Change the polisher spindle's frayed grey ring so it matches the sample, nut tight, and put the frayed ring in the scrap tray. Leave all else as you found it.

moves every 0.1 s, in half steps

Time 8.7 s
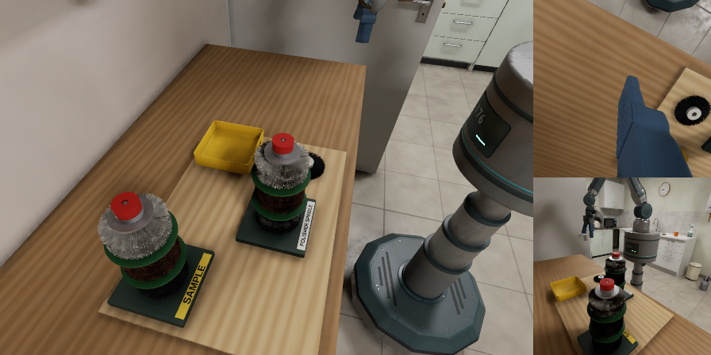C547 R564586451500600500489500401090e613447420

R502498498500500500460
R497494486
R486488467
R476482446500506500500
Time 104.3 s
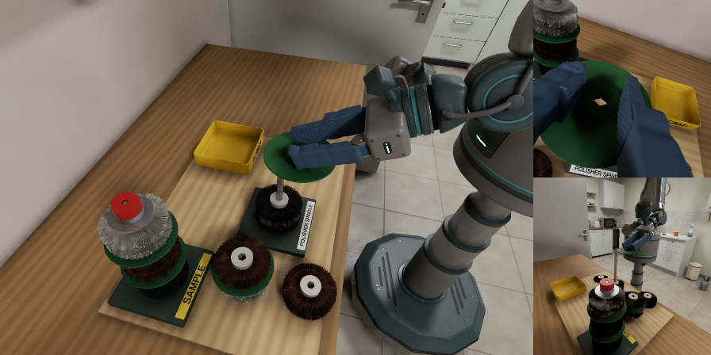C547 R512576341415547523525498597033e602461347

R534562430500500500500
R528574440
R526582446
R521586453
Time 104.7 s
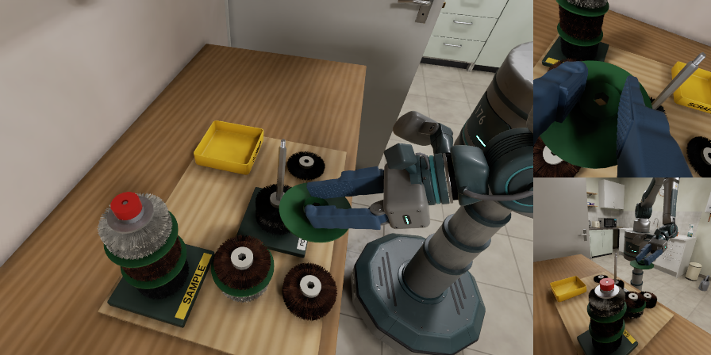C547 R519593324415547523525498597033e600474332

R517590461
R510594467
R505598472
R500592477
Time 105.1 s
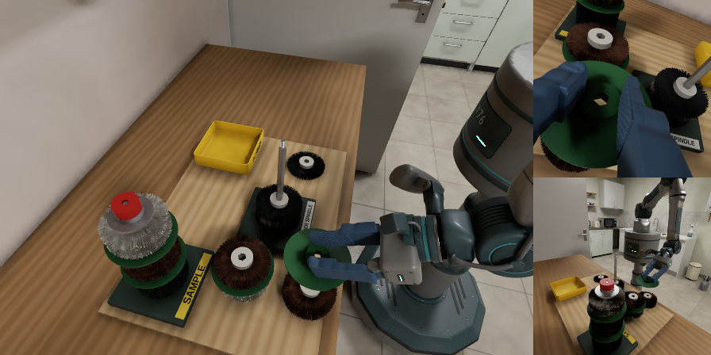C547 R521614316415547523525498597033e596493321

R498580484
R498562490
R499542496
R502524500
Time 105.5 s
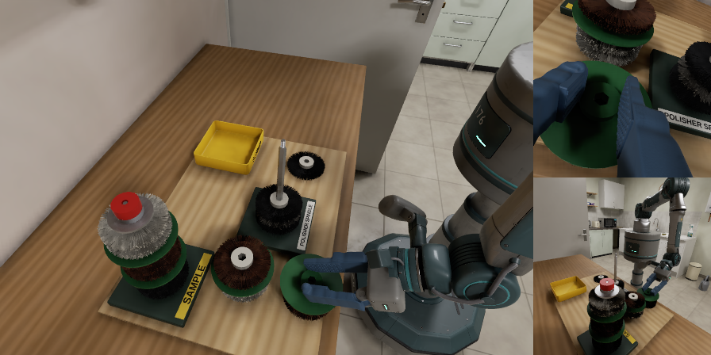C547 R520629313415547523525498597033e594507317

hold
R503498503
hold
hold
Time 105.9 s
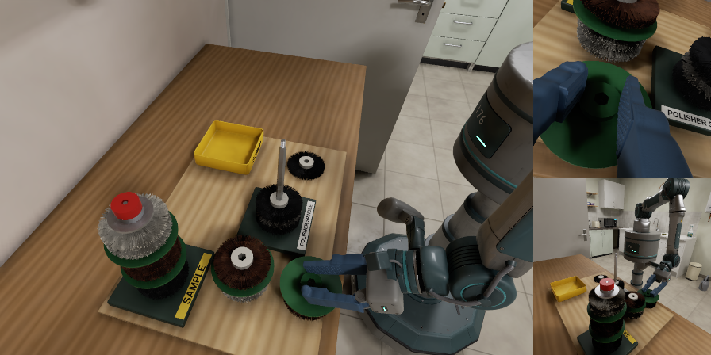C547 R520630313415547523525498597033e594508317

hold
R502498501500500500510
hold
hold
hold
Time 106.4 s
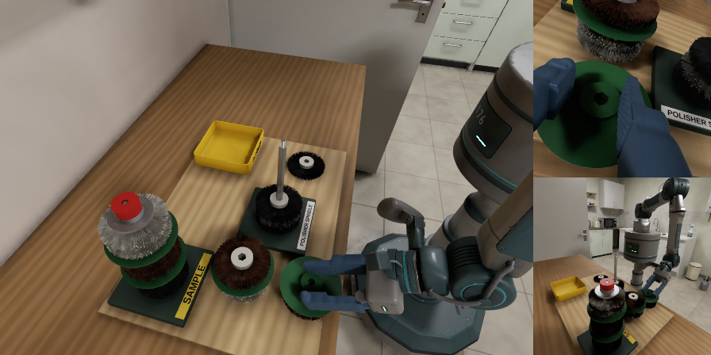C547 R520630313415547523525498597043e594508317

R505490503
R514474505
R516460517
R513456538
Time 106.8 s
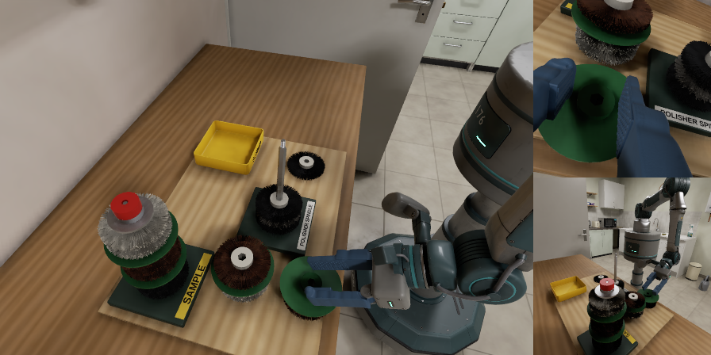C547 R522626315415547522524498597043e595504318

R505460565
R497464589
R492468603
R487474608
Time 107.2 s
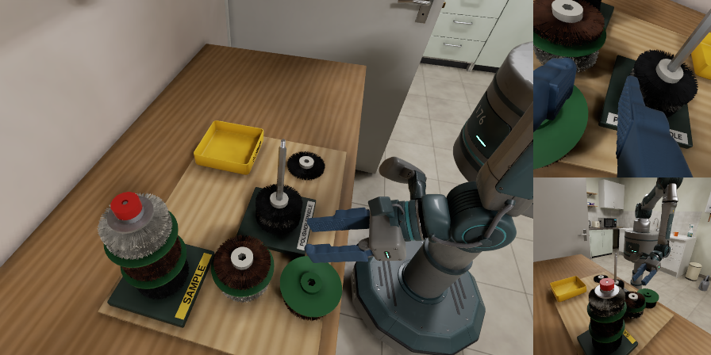C547 R522619332415547522524498597043e590494328

R478482604
R466488599
R457498576
R451512545
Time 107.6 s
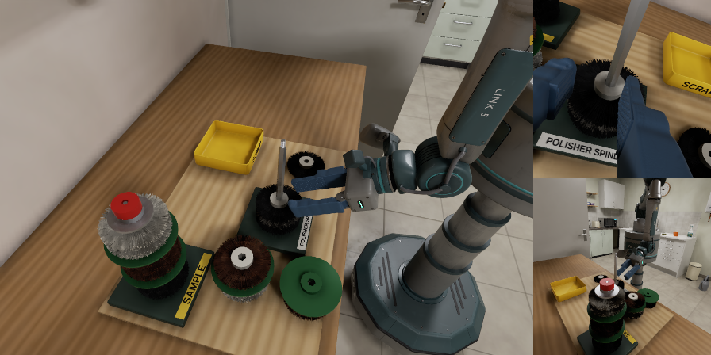C547 R514617352415547522524498597043e580492343

R456522521
R469528507
R482522502
hold
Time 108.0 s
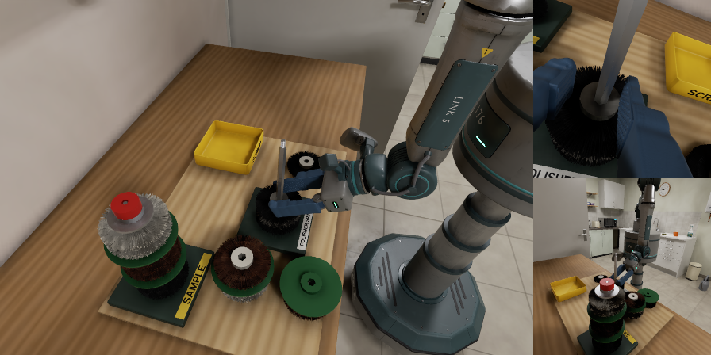C547 R507622355415547523525498597043e575498346

hold
R500500502500500500485
hold
hold
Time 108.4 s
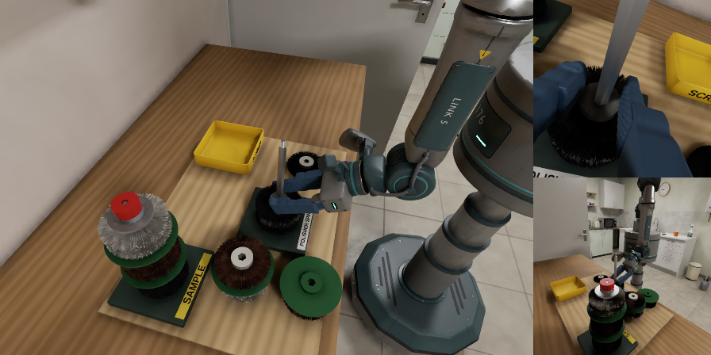C547 R506622355415547523525498597033e575498346

hold
R502496501
R502476501500500500493
R502450501
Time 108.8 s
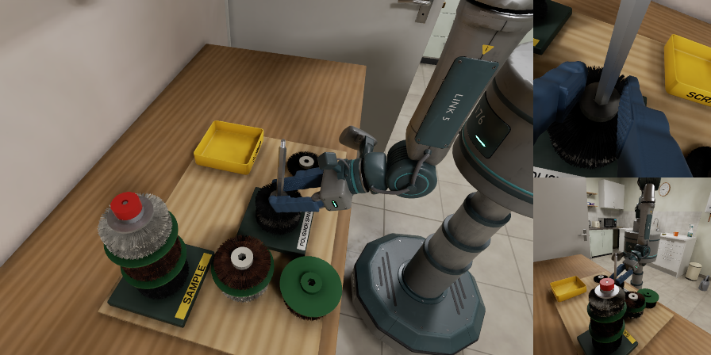C547 R506620355415547523524497597033e576497346

R502420501500500500504
R500400502
R500392502
R500390502
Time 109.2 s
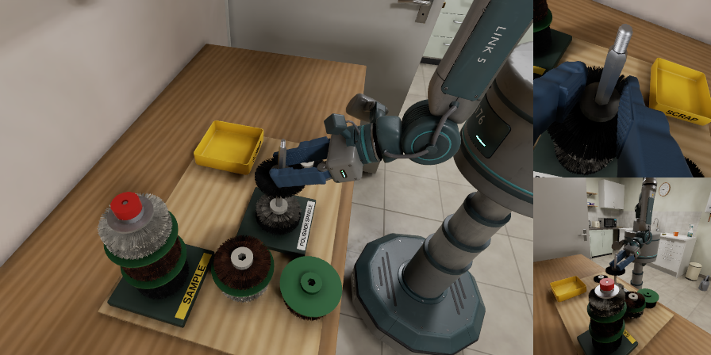C547 R506599355415547523524497597033e583479350

R500392502
R502396501
R502410501
R501430498
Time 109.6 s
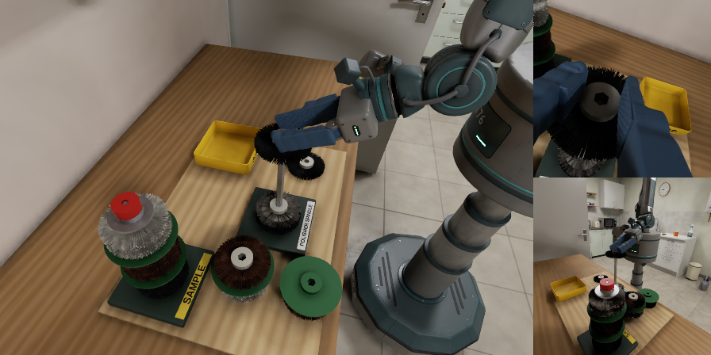C547 R507579354415547523524497597033e595462356

R507452476
R515468451
R525490426
R530512412
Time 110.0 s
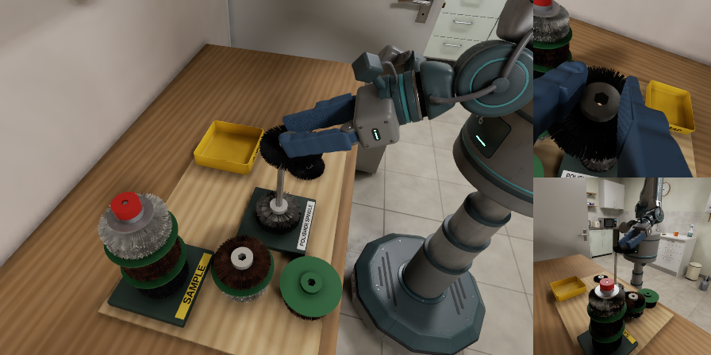C547 R510574342415547523525497597033e601459352

R531538414
R529558423
R525574436
R524580447
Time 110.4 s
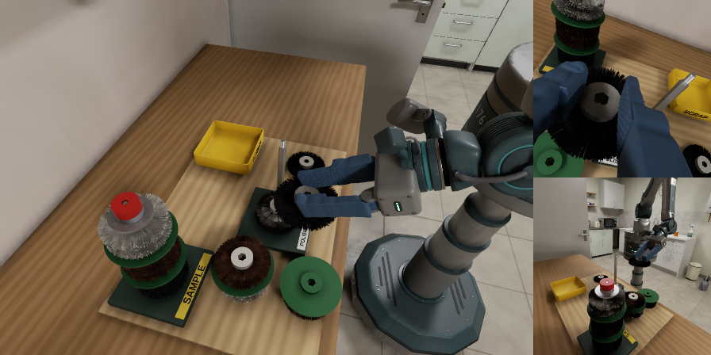C547 R515588326415547523525497597033e600469337

R522586454
R519590460
R516594465
R515594468
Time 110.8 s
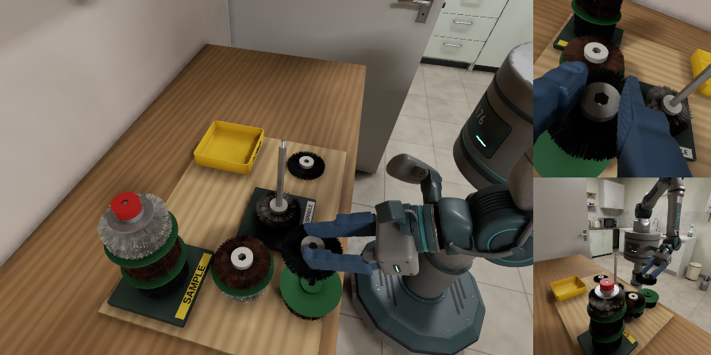C547 R519609317415547523525497597033e597487325

R513586476
R510574483
R506552492
R504532499
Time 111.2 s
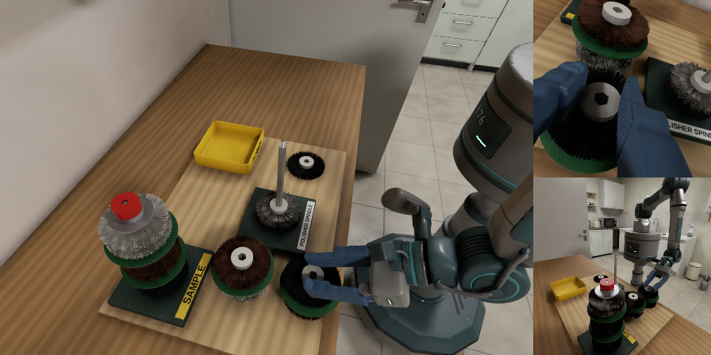C547 R520624313415547523525497597033e595502319

R502514501
hold
hold
R502498501500500500510
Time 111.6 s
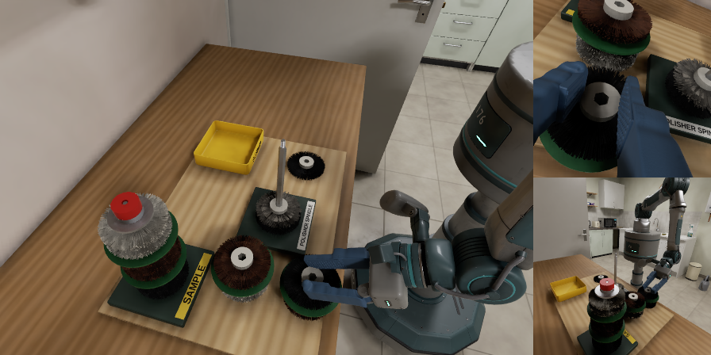C547 R520625313415547523525498597033e595504318

hold
hold
hold
R507490502
R513476503
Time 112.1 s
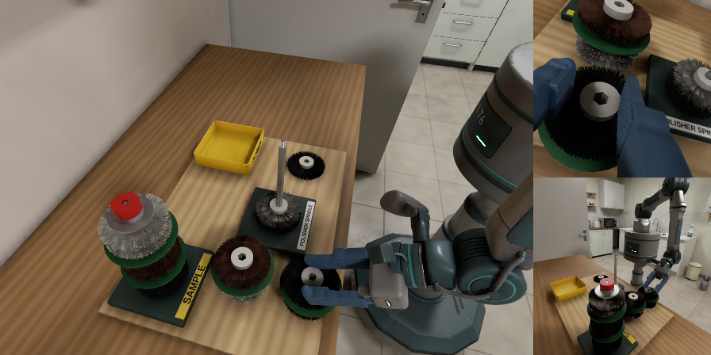C547 R520625313415547523525497597043e595503318

R516464517
R513464538
R505472565
R499482591
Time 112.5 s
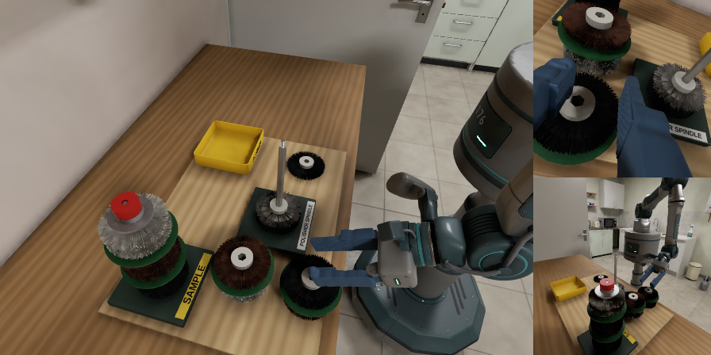C547 R523618321415547523524498597043e594496322

R493490607
R485494610
R477504604500502500500
R467512596
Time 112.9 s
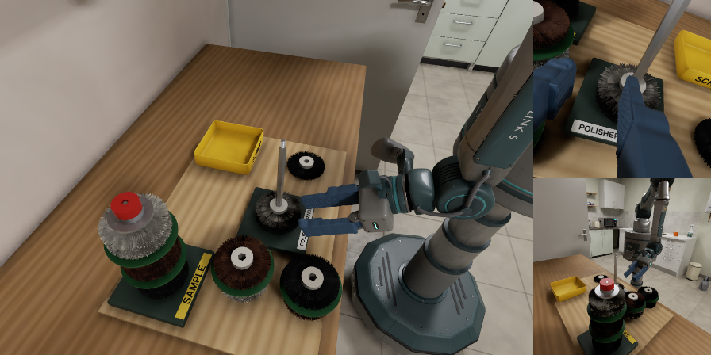C547 R519618343415547522524498597043e584493335

R459522576
R454530546
R457534519
R468534506
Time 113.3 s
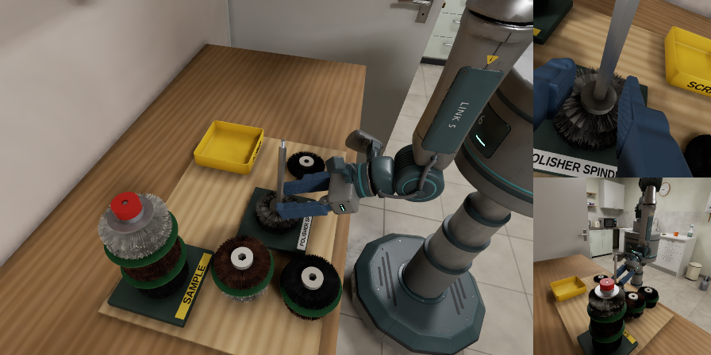C547 R509624354415547523525498597043e576500345

R482524502
hold
R500498502
hold
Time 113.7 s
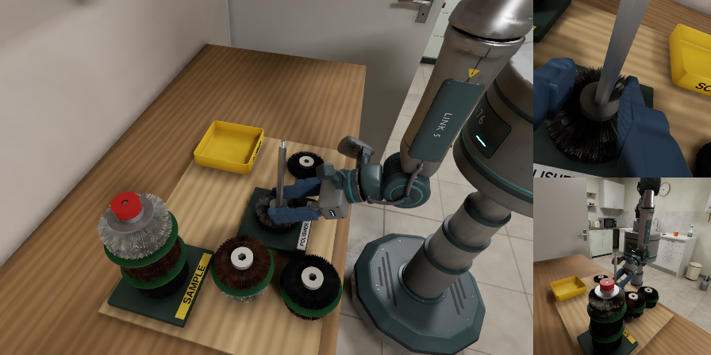C547 R507628355415547523525498597043e574503345

hold
R500498502500500500485
hold
hold
hold
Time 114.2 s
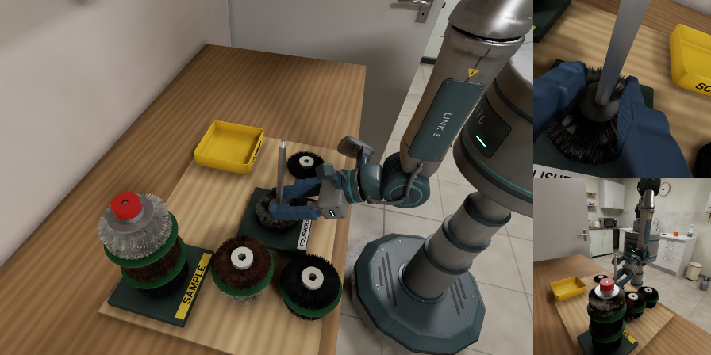C547 R506628355415547523525497597033e574503345

hold
hold
R502486501500500500493
R502464501
R502434500498500500504
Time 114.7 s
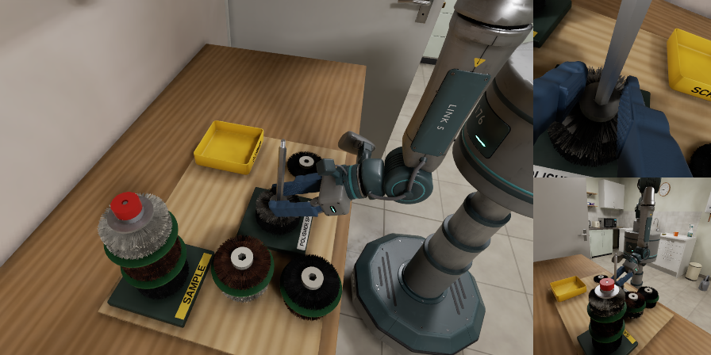C547 R506623354415547523525497597033e575500346

R502408500
R500392502
R502388501
R500388502
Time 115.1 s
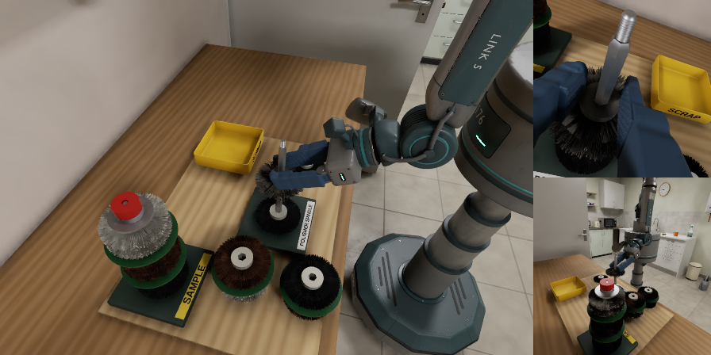C547 R506604355415547523525498597033e582481350

R502390501
R502394501
R500402502
R498420507
